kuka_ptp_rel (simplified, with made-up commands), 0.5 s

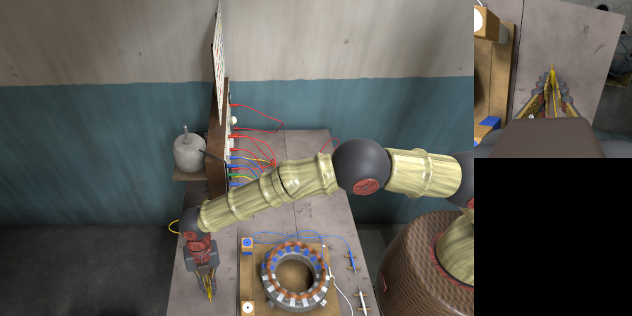R joints -4 45 25 58 13 55 -112, 755 102 23, -5 18 -98, 95 32 1, 10. Torso joints 229. Base. Camera 596 461 984, 10 -68 -73, -99 -11 -3

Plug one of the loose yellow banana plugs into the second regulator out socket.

PTP_REL {A1 0.35, A2 -1.12, A3 -0.59, A4 0.26, A5 -0.38, A6 1.44, A7 0.58}
GRIP(0.0)
